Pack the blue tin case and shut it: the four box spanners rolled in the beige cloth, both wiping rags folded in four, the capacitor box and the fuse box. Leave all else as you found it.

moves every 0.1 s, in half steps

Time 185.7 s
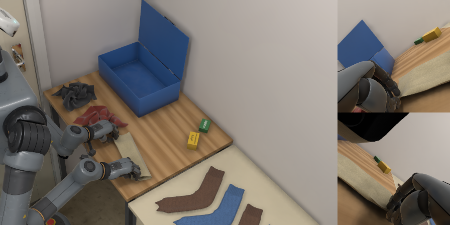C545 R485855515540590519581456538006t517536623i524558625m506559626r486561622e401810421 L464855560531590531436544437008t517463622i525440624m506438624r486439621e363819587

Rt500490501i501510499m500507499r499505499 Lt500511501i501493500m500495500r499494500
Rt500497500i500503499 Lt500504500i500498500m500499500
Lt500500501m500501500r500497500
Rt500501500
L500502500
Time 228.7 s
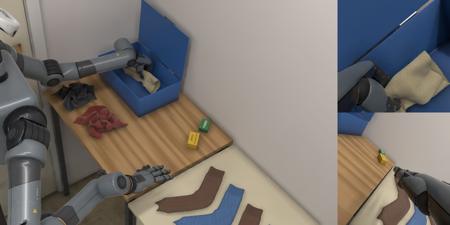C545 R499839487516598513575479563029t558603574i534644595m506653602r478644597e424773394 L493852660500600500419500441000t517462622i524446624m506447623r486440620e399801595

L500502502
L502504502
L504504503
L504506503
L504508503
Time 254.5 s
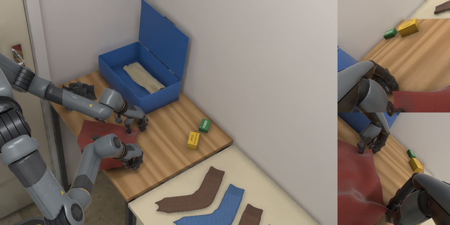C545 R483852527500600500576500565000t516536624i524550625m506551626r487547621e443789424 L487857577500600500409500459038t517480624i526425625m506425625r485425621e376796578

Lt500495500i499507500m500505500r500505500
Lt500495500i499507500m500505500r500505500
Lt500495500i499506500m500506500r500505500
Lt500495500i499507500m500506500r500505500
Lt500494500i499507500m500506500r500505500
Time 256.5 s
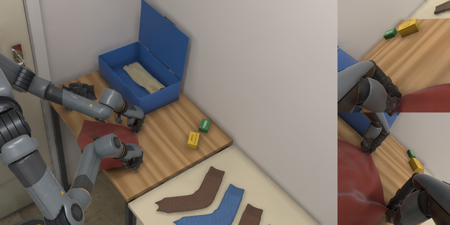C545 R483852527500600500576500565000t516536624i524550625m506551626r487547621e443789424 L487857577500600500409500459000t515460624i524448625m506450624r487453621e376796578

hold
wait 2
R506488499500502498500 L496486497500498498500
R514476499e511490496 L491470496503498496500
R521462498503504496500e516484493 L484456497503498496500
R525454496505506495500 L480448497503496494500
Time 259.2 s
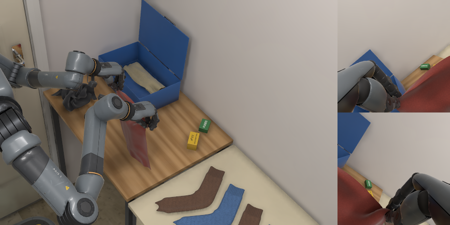C545 R498793525522597514582474551000t516536624i524550625m506551626r487547621e455774419 L470792570522597514418526448000t515460624i524448625m506450624r487453621e367796584

L500500500
hold
hold
hold
hold
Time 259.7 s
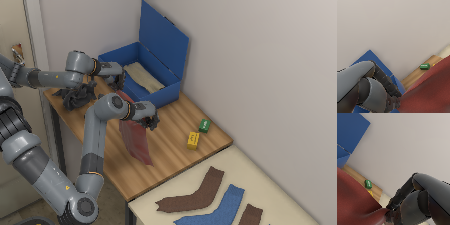C545 R498792525522597513582474551000t516536624i524550625m506551626r487547621e455774419 L470792570522597514418526448000t515460624i524448625m506450624r487453621e367796584

hold
hold
hold
hold
hold
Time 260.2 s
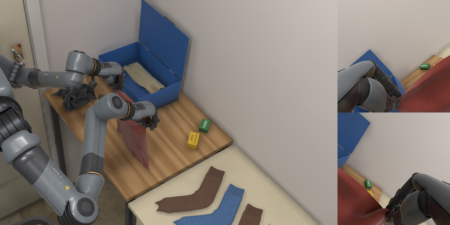C545 R498792525522597513582474551000t516536624i524550625m506551626r487547621e455774419 L470792570522597514418526448000t515460624i524448625m506450624r487453621e367796584

hold
hold
hold
hold
hold
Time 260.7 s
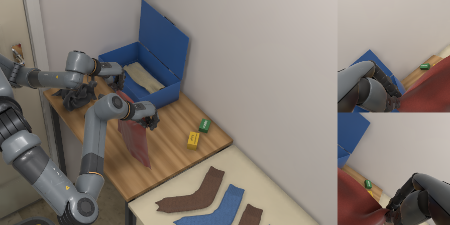C545 R498792525522597513582474551000t516536624i524550625m506551626r487547621e455774419 L470792570522597514418526448000t515460624i524448625m506450624r487453621e367796584

hold
hold
R507498505 L505500507
R516498513500500502500 L514498515500500502500
R525498521497500504500 L520498524497500504500
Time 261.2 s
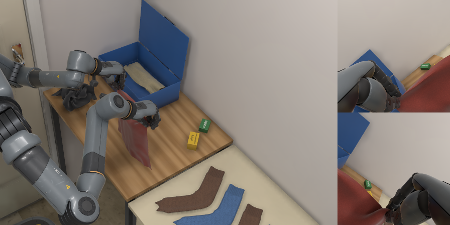C545 R500792526522597513582474551000t516536624i524550625m506551626r487547621e456774420 L471792571521597514418525448000t515460624i524448625m506450624r487453621e368796584

R530500524497500506500 L525498529497500504500
R530498526497500506500 L527498531497500504500
R530496524497500504500 L527498531497500504500
R530496524497500504500 L527498531497500504500
R529500521497500504500 L523498529497500504500
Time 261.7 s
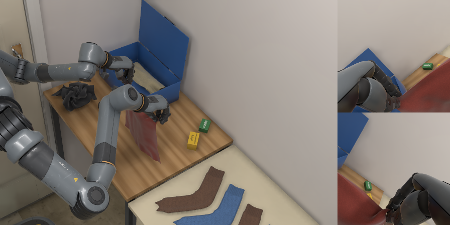C545 R508792533517598510583480552000t516536624i524550625m506551626r487547621e462774430 L479792580517598511417520448000t515460624i524448625m506450624r487453621e374792586

R518506515497500504500 L515506521497500506500
R503514505497500506500 L504514513497500506500
R489522492497500506500 L488520500497500504500
R478524484497502504500 L475522490497500504500
R475526481 L472524485
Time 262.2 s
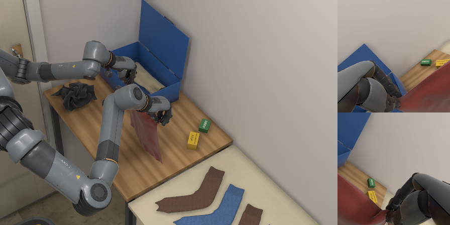C545 R508796534512599508584486553000t516536624i524550625m506551626r487547621e462775431 L479796581513599507416514447000t515460624i524448625m506450624r487453621e373793585

R475526481498500502500 L472526485500498502500
R475528481e486502475 L472528485500496502500
R477528482 L474528487
R475530481 L474528487500498502500
R475528481498500502500 L472528485500496502500e476510498
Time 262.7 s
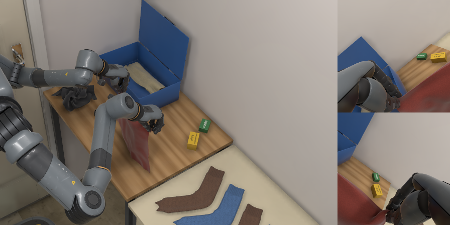C545 R502803531511599507584487553000t516536624i524550625m506551626r487547621e458776426 L473802577512599507417513446000t515460624i524448625m506450624r487453621e367797583

R475528481 L470528485500496502500
R475528481 L472528485500496502500
R475528481500500502500 L474528485
R475528481 L472528485500496502500
R475526481498500502500 L472528485
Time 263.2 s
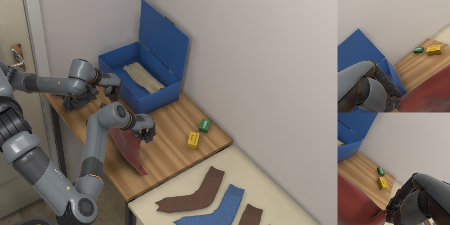C545 R494811526510599507584488553000t516536624i524550625m506551626r487547621e453778421 L465811573510599506419512443000t515460624i524448625m506450624r487453621e360800581

R475528481 L472528485500498502500
R477528482 L472528487500496502500
R475528481 L474528485500496502500
R475528481498500502500 L474528485500496502500
R475528481 L472526485
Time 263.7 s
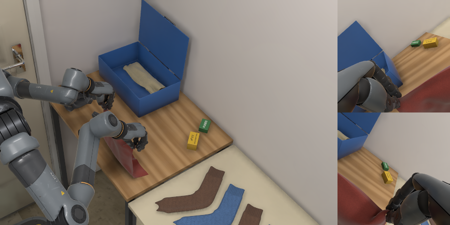C545 R488818521508599506584490553000t516536624i524550625m506551626r487547621e447780416 L458818568508599506420510440000t515460624i524448625m506450624r487453621e353802578

R475526481 L472526485500498502500
R475526481e485496481 L474526487500496502500
R480522484498500502500 L478524488
R486516489 L481518491500498502500e484500501
R493510493
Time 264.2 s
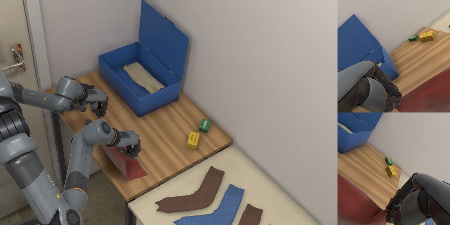C545 R482824518507600505584491553000t516536624i524550625m506551626r487547621e444780413 L452824565507600505422509439000t515460624i524448625m506450624r487453621e347803577

L496504499
L498502502
hold
hold
R502506500 L501506504
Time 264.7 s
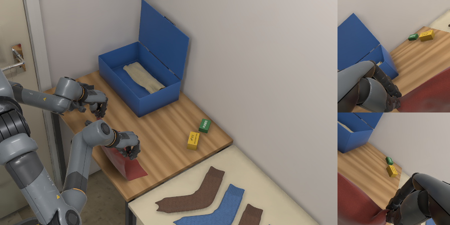C545 R482825518507600505584491553000t516536624i524550625m506551626r487547621e443780412 L452825564507600505422509439000t515460624i524448625m506450624r487453621e347803577

R506514503 L505514505500500502500
R511522506498500502500 L509522508500502502500
R515526509497500504500 L512526510498502502500
R514528511497502504500 L514528511497502504500
R512528510 L515528509
